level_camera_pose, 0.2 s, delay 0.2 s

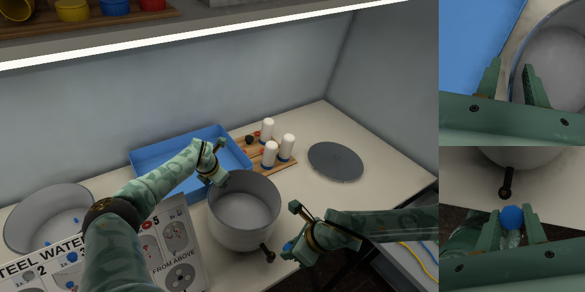R 206 664 300, -27 94 21, 62 0 78, 30. L 23 673 532, 29 91 30, 70 1 -71, 31. Base. Camera 784, 2 69 72, 100 -3 0
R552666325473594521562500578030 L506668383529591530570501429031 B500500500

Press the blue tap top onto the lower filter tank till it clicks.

R551666325473594521562500578000 L506668383529591530570501429000
